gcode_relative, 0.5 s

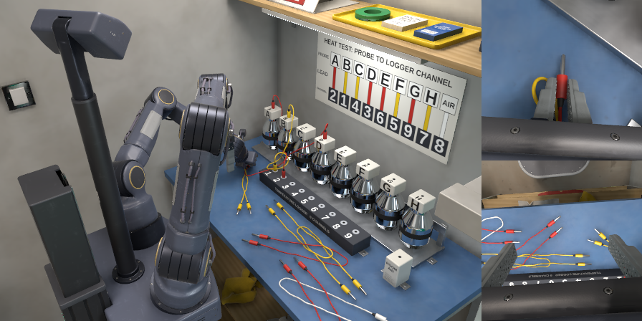R 307 33 346, 0 0 -100, 0 100 0, 110. L 634 384 19, 54 39 -74, 58 -82 -1, 13. Base. Camera -215 -931 1030, 44 72 -54, 83 -55 -5

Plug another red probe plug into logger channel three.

T2 G91 G1 X-1.1 Y-9.2 Z61.6 A-6.2 B8.9 C17.5 S0.0
